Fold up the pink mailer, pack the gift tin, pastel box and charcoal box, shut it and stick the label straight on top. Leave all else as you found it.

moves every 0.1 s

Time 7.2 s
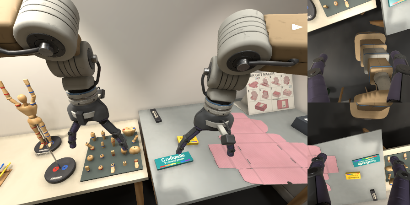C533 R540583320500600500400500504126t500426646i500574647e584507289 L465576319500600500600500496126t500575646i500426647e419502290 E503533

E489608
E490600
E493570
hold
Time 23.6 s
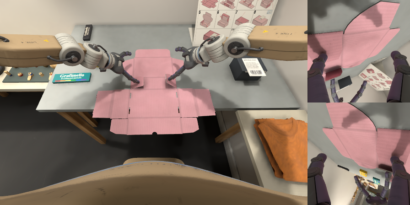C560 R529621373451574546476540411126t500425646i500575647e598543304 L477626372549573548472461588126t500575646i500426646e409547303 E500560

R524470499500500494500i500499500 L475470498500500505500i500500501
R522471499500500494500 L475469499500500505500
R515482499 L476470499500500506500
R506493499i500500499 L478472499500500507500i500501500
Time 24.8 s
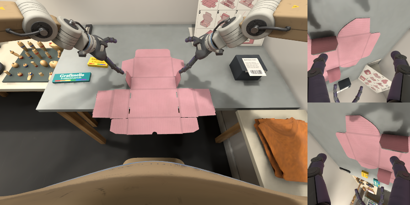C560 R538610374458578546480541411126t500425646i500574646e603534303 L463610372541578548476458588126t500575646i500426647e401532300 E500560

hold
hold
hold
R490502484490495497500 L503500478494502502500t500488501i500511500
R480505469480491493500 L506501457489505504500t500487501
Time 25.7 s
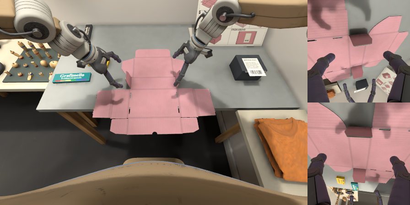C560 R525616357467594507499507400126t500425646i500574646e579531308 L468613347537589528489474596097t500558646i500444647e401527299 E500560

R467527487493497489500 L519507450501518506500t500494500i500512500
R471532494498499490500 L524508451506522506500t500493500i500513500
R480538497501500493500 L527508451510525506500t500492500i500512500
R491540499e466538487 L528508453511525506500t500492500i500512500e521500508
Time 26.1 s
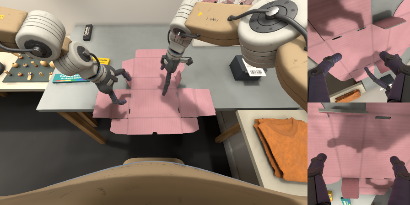C560 R514630354480598500502500400126t500425646i500574646e553541305 L477616328537590523519468593074t500550646i500459646e405527301 E500560

R498531499 L529509453511525506500t500492500i500512500e528501511
R501517499 L529509453511525505500t500492500i500510500e531504511
R502508499 L527509453510525505500t500492500i500505500
R502506498 L527509453511525505500t500489500i500503500
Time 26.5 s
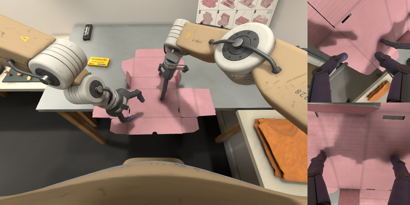C560 R513638354480598501502501400126t500425646i500575646e548549303 L488620308538589524553457573053t500540646i500470647e418527305 E500560

Ri500499501 L526511455511523505500t500492500i500501500
L524517458511522503500t500494499i500513497
L516530470509515499500t500496500i500501500
Rt500501501 L507541484507507495500t500492499i500510498e483561496
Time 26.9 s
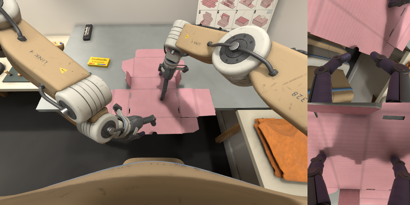C560 R513639354480598500502500400126t500425646i500575646e547550302 L498628293542587526573450547037t500531646i500477645e434538308 E500560

R501504498502500499500i500498501 L500537496505502495500t500498500i500495501e468555492
L497524505503500496500e465540488
L498511513e468523490
R501505498 L499503517e478508494
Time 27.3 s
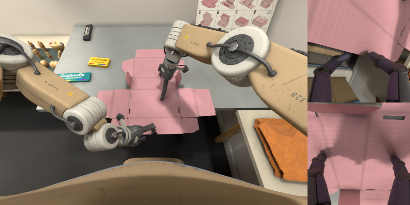C560 R513639354481598500502500400126t500425646i500575646e548550302 L498640294547583529571445543038t500528646i500473646e423555305 E500560

Ri500497501 L500499512
Ri500496502
hold
hold
Ri500495502
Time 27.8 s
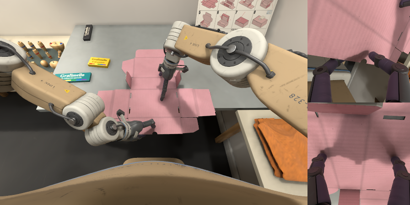C560 R513639354481598500502500400126t500425646i500576646e547550302 L498640297548583529571444544040t500529646i500472646e420556304 E500560

hold
Rt500501500 L502492501499500502500
Ri500494502 L502480505498500505500
L503472511496500507500
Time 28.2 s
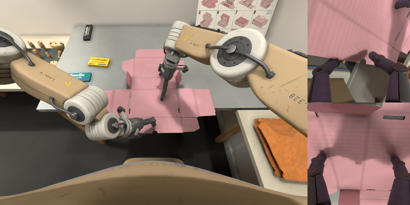C560 R513639354481598500502500400126t500425646i500575646e547550302 L498636298545585527573448545043t500529646i500469647e423551306 E500560

L502471517495500509500i500502500
Ri500494502 L502473523495500510500i500505500
L502476526495500511500i500507500
Ri500495502 L503480530495500510500i500508499
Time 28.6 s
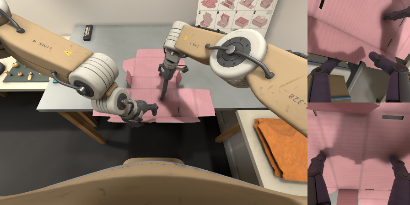C560 R513639354480598499502500400126t500425646i500573647e547551302 L498626307533592520579462548045t500529646i500467647e430535308 E500560

L502486532496500508500i500509499
L501492533497500505500i500510499
Rt500502501i500496502 L501499533i500511499e503497500
Re503501502 L500506532501501500500i500511498e500503500
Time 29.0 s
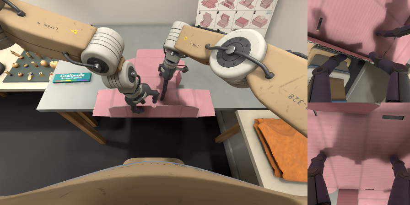C560 R513639354481598500502500400126t500425646i500574647e547551302 L498625320527595516581469550043t500529646i500469648e432531308 E500560

L500512530502501499500
L500512523502500499500i500510498
L500507511
hold
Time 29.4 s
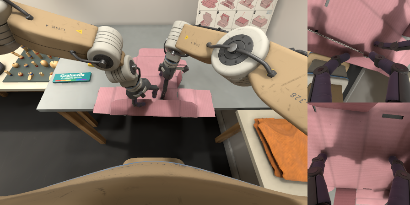C560 R513639355481598500502500400126t500426646i500571648e547550303 L498628327528595516581468550037t500529646i500474645e432533308 E500560

R500506498i500499501
Li500505500
Ri500501500 Li500504501
Li500503501
hold
Ri500502499 Li500502501
Rt500500499i500502499 L501502503i500502502
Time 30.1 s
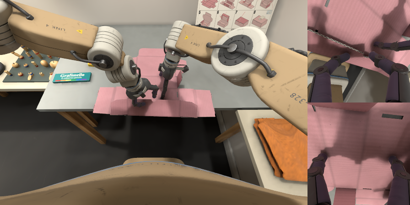C560 R513639354481598499502500400126t500426646i500572648e547550303 L498628327528595516581468550037t500529646i500474645e433533308 E500560

Ri500503499
Rt500499499 Li500501502
Rt500499500
Ri500502499
Li500500501
Li500500502
hold
Li500499502
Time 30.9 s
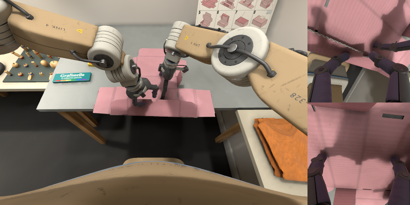C560 R513639355481598500502500400126t500425646i500575646e547550303 L498627327528595516581468550038t500529646i500474647e433533309 E500560

hold
Ri500499500
Rt500500501 Li500498501
Ri500499501
L501498494
Ri500498501 L501489480501500500500i500498502
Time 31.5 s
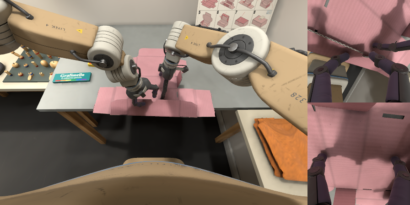C560 R513639355481598500502501400126t500426647i500576646e547550303 L498627326528595517581468550038t500529646i500473646e432533308 E500560

Ri500497501 L502487465
Ri500496502 L501492457501500499500i500498501
Rt500500499i500495502 L500497464501501498500
Ri500494503 L500499481i500501499
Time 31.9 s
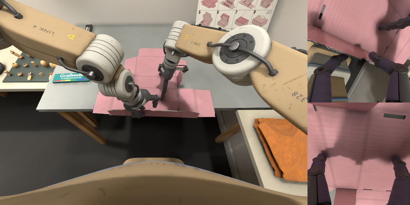C560 R513639355481598501502501400126t500425647i500577645e548549303 L498624312529594518580466549041t500529646i500471648e432531308 E500560

hold
Ri500494503 Li500501499
hold
R501503497t500504501i500491502 Lt500497500i500505499
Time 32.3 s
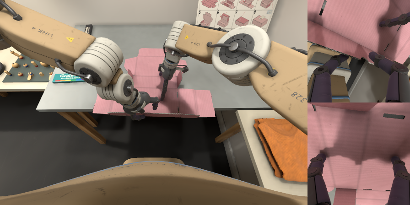C560 R513639354481598500502500400126t500425645i500576646e548549302 L499624310529594518580466549040t500529646i500472647e432531308 E500560

R503491495t500513501i500485501 L495491499498496500500t500496500
R505474493t500513501 L489482500497492501500
R506459493t500510500i500489500 L484479500495488501500t500497499i500507498
R507456490t500506499i500491499 L481484500494485501500t500490497i500517495
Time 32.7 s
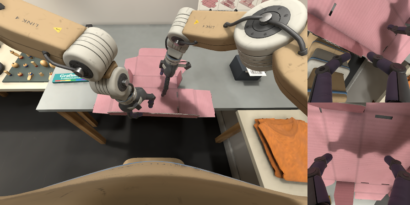C560 R514630352481598501502502400106t500438647i500561647e556539306 L494618310527595517575468558030t500525645i500477646e429526307 E500560

R510459486499501499500t500505499i500490499 L478490500493483501500t500484495i500525491
R514463481499501499500t500506500i500490500 L476494501493482502500t500502502i500495502e485493497
R519474474499501499500t500507500i500489500 L476496501493482502500e484495497
R524486468499501499500t500508500i500488500 L477497501493482502500e484497497
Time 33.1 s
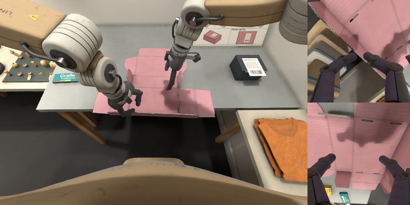C560 R518616347481598502501502400090t500444646i500550647e569526308 L486616311522596514561475575012t500518644i500489643e422523306 E500560

R527495464499502499500t500508500i500489500 L477498501493482501500e483498496
R527498463498502499500t500508500i500488500 L477498501493482501500e481500496
R527499462t500508500i500488500 L477497501493483501500e482499495
R527499462498501498500t500508500i500488500 L476497501493483501500e483501495
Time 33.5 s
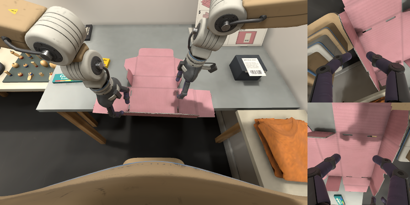C560 R530614331483599502498501400062t500456646i500535647e586523306 L475615312518598508536486592029t500524646i500478647e414523304 E500560

R526499463499502498500t500507500i500488500 L477498501493482502500e483500495
R526499464t500511500i500494500 L476498501493482502500
R526500464498501499500t500512500i500495500 L476498501493483501500
R525498465498501498500t500512500 L477497501493483501500
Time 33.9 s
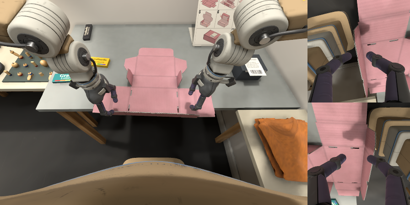C560 R541614317485599501496501400040t500468646i500525647e599522303 L465614313515599503512496599029t500524646i500478647e406522301 E500560

R518498474t500507498i500486496 L484498500495488501500
R507499489t500502500i500499500 L494498499498495501500
Rt500506499i500493498
Rt500502501i500506501 L500499500
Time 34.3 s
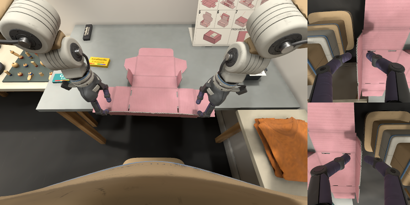C560 R546614310486599501496500400026t500475645i500518646e603522301 L461614313514599499501500600029t500524646i500478647e404523300 E500560

R500500499i500499501 L500500499t500496500i500503500
R500509497500501500500t500503501i500498501 L499509498t500494500i500505500
R500522496t500504500e495514505 L499522497t500494500
R499529497t500505500i500495500 L500529497500499500500t500494500i500505500
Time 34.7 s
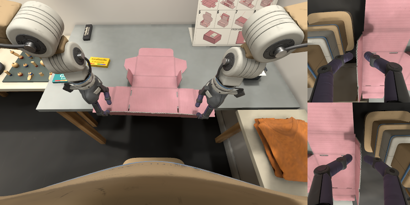C560 R546619310486599500495499400021t500480646i500517646e602525302 L460619313514599499501501600020t500518646i500481647e404526301 E500560

R499530497t500505500i500496500 L500530496t500494500i500505500
R500520497t500505500i500496500 L500520496t500494500i500505500
Rt500505500i500495500 L500508498t500494500i500505500
Rt500505500i500495500 Lt500494500i500505500
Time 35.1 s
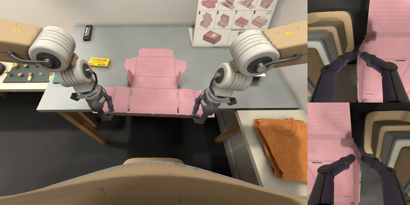C560 R545628309486599500495499400010t500486646i500512646e601532303 L460629312514599499500501600008t500511646i500487647e405533302 E500560

Rt500505500i500495500 Lt500494500i500505500
Rt500505500i500495500 Li500505500
R500499499t500505500i500495500 Lt500498499i500502499
Rt500501499i500498499 Lt500494497i500509496
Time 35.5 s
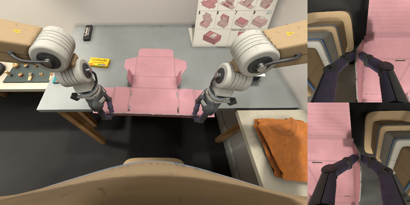C560 R545628309486599500495500400001t500490646i500508647e601532303 L460628312514599500500500600001t500507647i500489647e405533302 E500560

R500499499500499500500t500505497i500490495 Lt500489494i500516492
R500498504502488500500t500510495i500483491 L500498502502512500500t500486493i500519490
R499496509504472500500t500512494i500481490 L501496507504527500500
R499496513505463499500 L502495511505536500500i500519491
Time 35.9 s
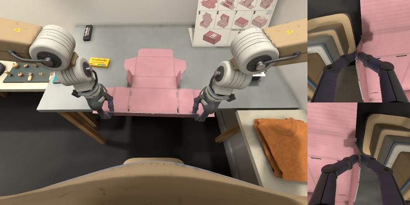C560 R545628311486599500514502401000t500492645i500506646e601531303 L460628314513599500518498598000t500505646i500491646e405532302 E500560

R498496513505461499500t500512495 L503496512505538501500t500488494
R495497516505460499500e485490504 L505497513505539501500
R492497518505461499500 L507497515505538501500e518491505
R489498519505460499500 L510498516505539501500
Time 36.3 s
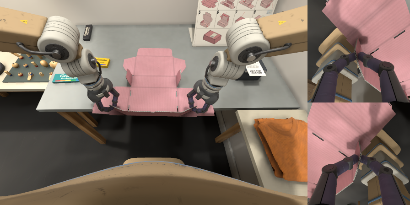C560 R544626318488599500565508424000t500492645i500507646e595526305 L462626319512599499567492574000t500505646i500491646e411528304 E500560

R487499518505461499500 L513499516505538501500
R486501515504461499500 L515501513504538501500
R484501512503461499500 L516501509503538500500
R482500509502459500500 L518501505501540500500
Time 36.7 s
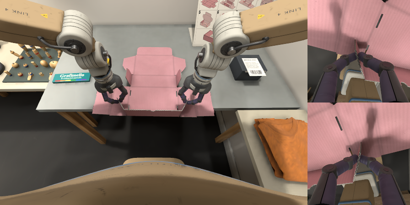C560 R538627325490599499595509471000t500492646i500506646e585525307 L468627326510599499596491527000t500506646i500491646e420526306 E500560

R481499505500460500500 L518500502500538500500
R478499501500460503500 L521500498500539497500
R476499498499461506500e482506502 L523500495499538493500
R475499493499462510500 L524499491499537490500
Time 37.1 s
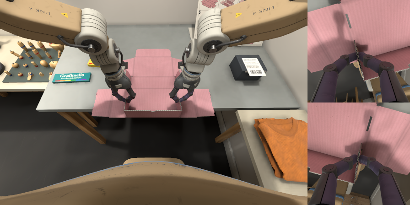C560 R529627326489599492595513527000t500492646i500506646e575525307 L476627326512599492595487473000t500506646i500492646e430525307 E500560

R475499487499462512500 L524499487499537488500
R479499482501462513500 L521499483501537488500e501506501
R484499480503464512500 L516499481503535488500e499505500
R491499486503475508500t500513493i500484492 L509499486503524492500
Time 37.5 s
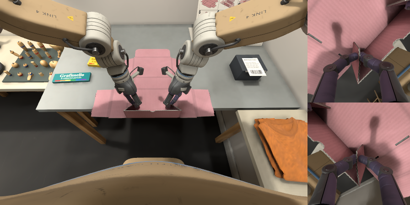C560 R520627320479596484565526572000t500491646i500506646e574525307 L485627319521597484566474430000t500506646i500492645e431525307 E500560

R496498493 L504499493501511496500
Li500517492
hold
hold
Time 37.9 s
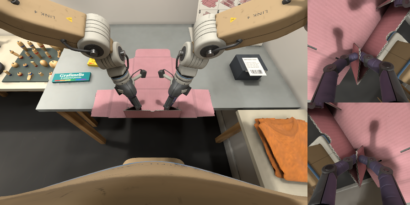C560 R519626318478596483556527578000t500492646i500506646e574524307 L486627318523596483558473423000t500506646i500492645e431525307 E500560

hold
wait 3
R500499500 L500499499500498500500
R503499505498513498500 L497499505499487503500
R507498511496527494500 L493499511496474507500
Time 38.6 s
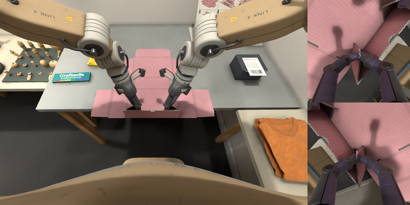C560 R520627320478596484565527571000t500492646i500506646e574525308 L485627319522596484567474430000t500506646i500492645e431525307 E500560

R511498514496535491500 L489499514496465509500
R515498514497537489500 L485499513497462510500
R518498511499539489500 L482498511499462511500
R519498508500538489500 L481498508500463511500t500486493i500516493
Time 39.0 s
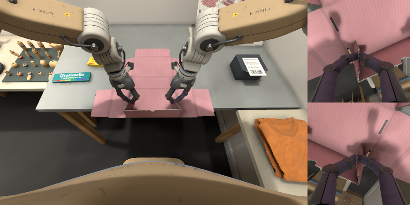C560 R526626325486598490595517527000t500492646i500506646e576526308 L479626325514599490595484475000t500506646i500492645e429527307 E500560

R521499504500538491500 L479499504501462509500
R521499501501536494500 L479499500501464506500
R515499499501526496500 L485499498501474504500
L494499498
